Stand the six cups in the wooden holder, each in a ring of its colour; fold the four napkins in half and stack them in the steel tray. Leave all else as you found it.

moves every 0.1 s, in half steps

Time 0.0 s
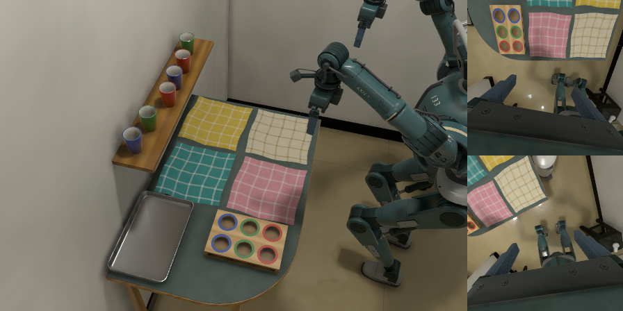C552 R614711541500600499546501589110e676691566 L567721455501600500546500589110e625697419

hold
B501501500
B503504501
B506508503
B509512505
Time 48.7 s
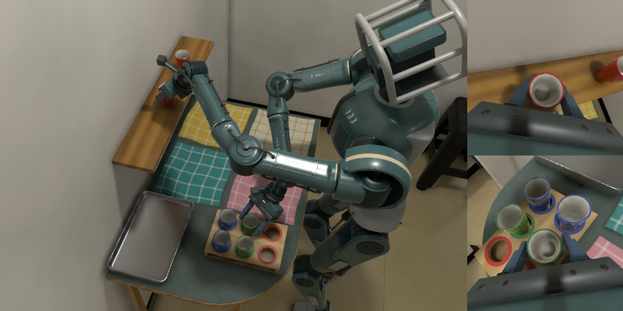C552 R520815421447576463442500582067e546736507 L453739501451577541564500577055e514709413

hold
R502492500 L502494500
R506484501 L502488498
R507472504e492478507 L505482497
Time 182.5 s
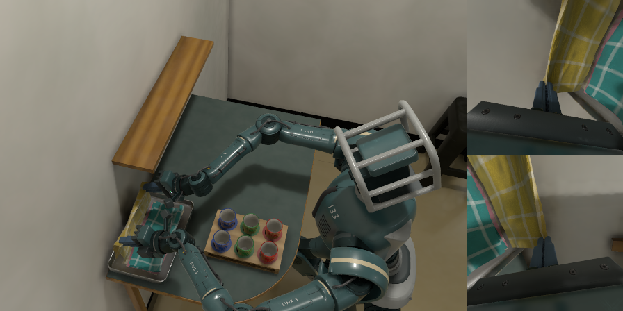C552 R435795446413544522458410511002e537763484 L424795397413543523542590489002e511756322

R515510495499500496500 L513510497499500494500
R515512495499500494500e501494506 L513512497497500493500
R515514495497500493500 L513514497497500493500
R517514495498500491500 L515514497498500491500
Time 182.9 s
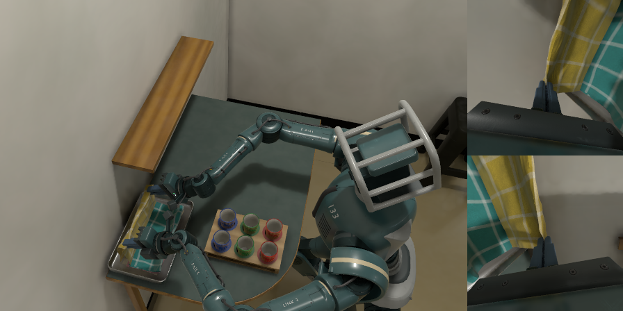C552 R438797444415548522454412512002e538762485 L427798396415548522546588488002e512755321

R517516495498500489500 L517516495498500489500
R517516495498500489500 L519516496498500489500
R519518496496500489500 L519518496496500489500
R519520496496500489500 L519520496496500489500
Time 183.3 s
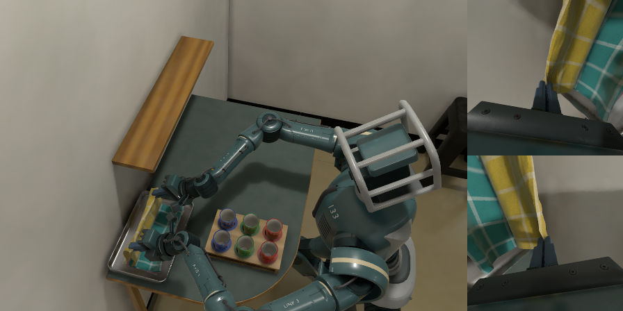C552 R442801443419555521447416514002e538763487 L431802395419555521553584486002e512754320

R520520494496500489500 L520520494497500487500
R520518494497500487500 L520520492497500487500
R520516494497500487500 L520518494498500489500
R520516494498500489500 L521518496498500489500
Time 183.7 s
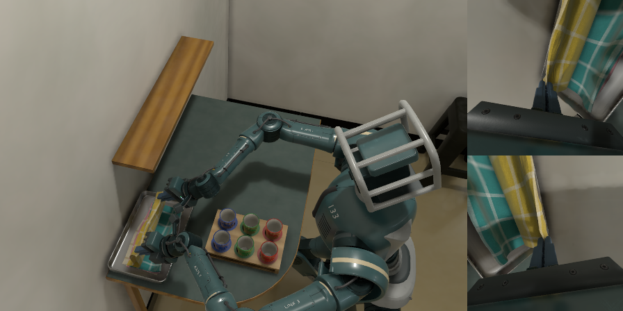C552 R446805442424562519440422516002e538763487 L435806394424562520560578485002e513754319

R522518494498502491500 L521516496496500489500
R521516496498502491500 L520514494496500491500
R521516496498500489500 L522516494498500491500
R524516495496500489500 L524518495498500489500
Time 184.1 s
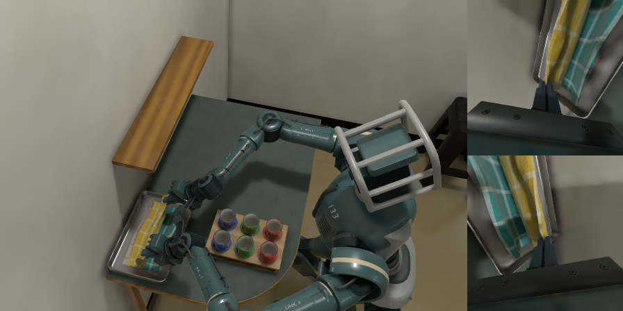C552 R451808441429568519434427517002e539764488 L440809393429568518566573483002e513754318

R524516493496500489500 L524518493498500489500
R524516493498500489500 L524516493498500489500e503494496
R524516493498500489500e501498504 L524516493496500489500e503492496
R524516495498500491500e501496504 L524514495498500491500e503496496
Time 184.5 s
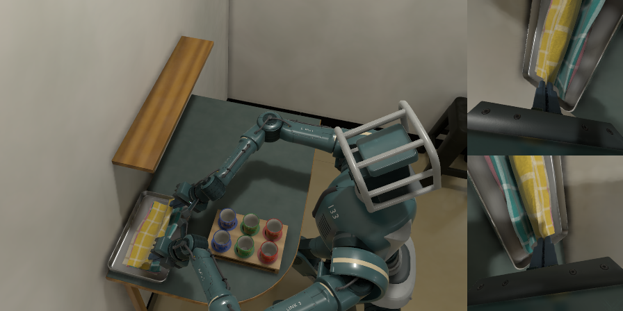C552 R457812440435574517429432518002e539765489 L445813391435574517571568482002e514753317

R522514494498500491500 L522514494498500491500
R520512494498500491500 L519512496498500491500
R517510495497500493500 L515510495497500493500
R515510497497500495500 L513508497499500496500
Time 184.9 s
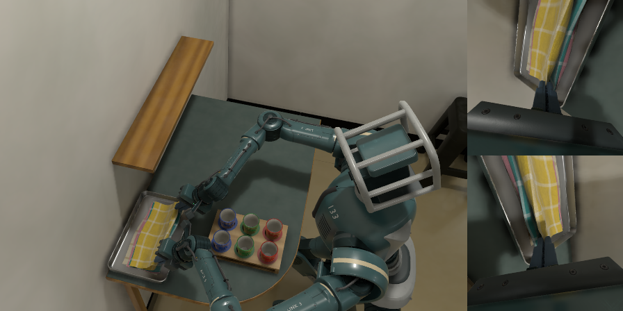C552 R461815439439578516425437519002e539765490 L450816390439578516575563481002e515753316

R509506498499500496500 L511506498
R504504499 L506504499498500498500
R502502498 L502502498
hold
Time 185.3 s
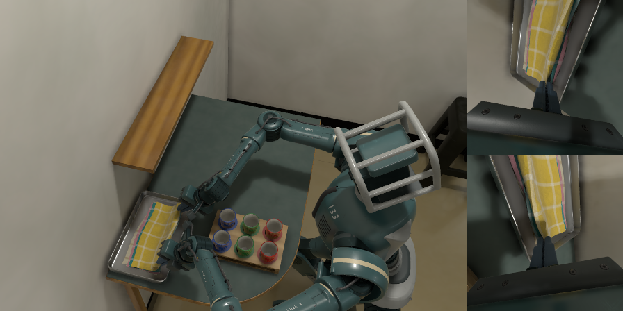C552 R462816438440579515424438520002e539766490 L451817390440579515576561480002e515753316

hold
R502500500 L502500498502500500500
L504502499
R504502499502500502500 L506502499502500502500
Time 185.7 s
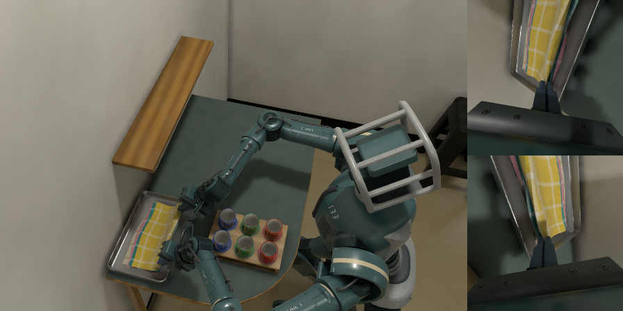C552 R463816438440579516424438520002e539766490 L452817390440578516576562481002e515753315

R507502497 L509504498
R509504498500500502500 L511504498499500504500
R507502497499500504500 L509504498
R504502499 L507504497502500502500
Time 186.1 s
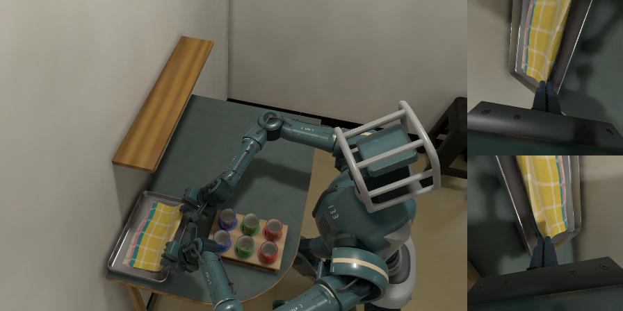C552 R464816438438577516426436520002e540766491 L454818389438577516575564481002e516754314

R504502499 L505502497
R502502498502500500500
hold
hold
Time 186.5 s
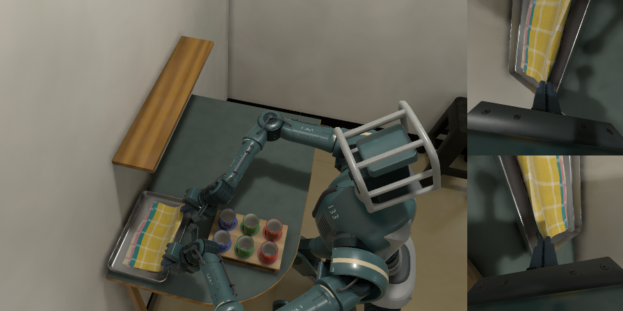C552 R465817437438577516426436519002e540766491 L454818389438577516574564481002e516754313

hold
R498496502500500502500 L498496502500500502500
R493492503 L495492503
R489486504501500504500 L489486504501500504500
R485480503503500507500 L485480503502500509500
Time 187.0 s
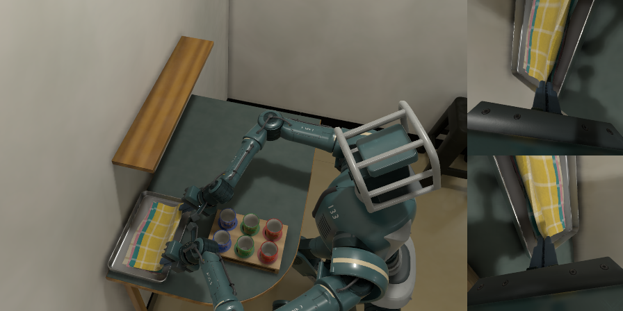C552 R463815438436575516427434519002e540766491 L453816389436575517573566481002e516754313

R481476504502500509500 L481476504502500511500
R478472506502500511500 L478472506504500511500
R476470507503500513500 L476470507504500511500
R476470507503500513500 L474470505504500511500
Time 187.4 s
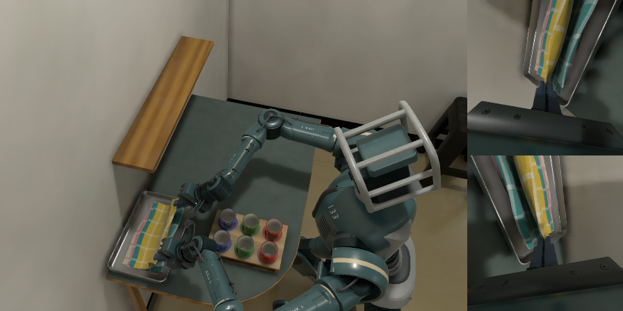C552 R459809439431570518433428517002e540764491 L448810391431570518567572483002e516753314

R476472507504500511500 L474470507502500511500
R476472507504500511500 L476472507502500511500
R476474505502500511500 L476472507504500511500
R474474505501500513500 L476472507503500513500e499490504
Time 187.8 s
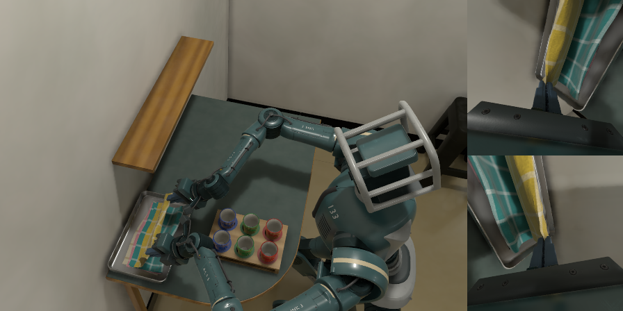C552 R453803440425563519439423516002e539762490 L443804392425563520561577484002e515753314

R474472507503500513500 L474472507503500513500
R474470509503500513500 L472470506503500513500
R472472508503500513500 L472472506503500513500
R472474506503500513500e496490491 L474476507504500511500
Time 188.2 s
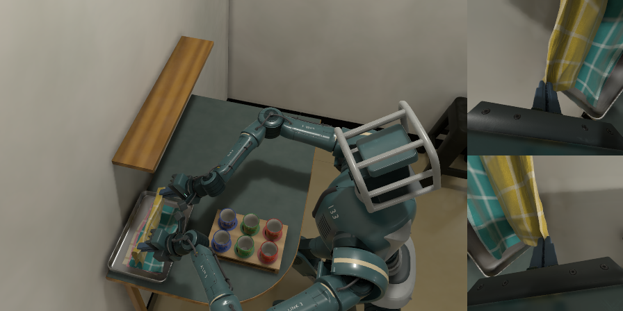C552 R447797442419555521446417514002e539761489 L437797394419555521553583486002e515752316

R474480507504500511500e498488491 L474482507502500511500
R476488507502500509500 L474486507502500509500
R474496507503500507500 L476494507503500507500
R474494507503500507500 L476494507503500507500
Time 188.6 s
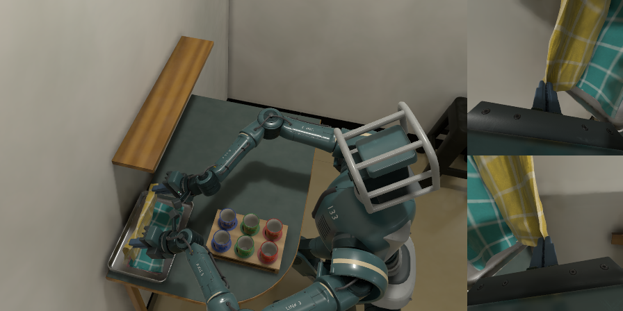C552 R442794444416549522452413513002e538760487 L431794395416549522548587488002e514753318

R476500507 L474502507501500506500
R474502507501500504500 L472502506501500504500
R474502507501500506500 L474500507501500504500
R476500507 L476500505501500504500
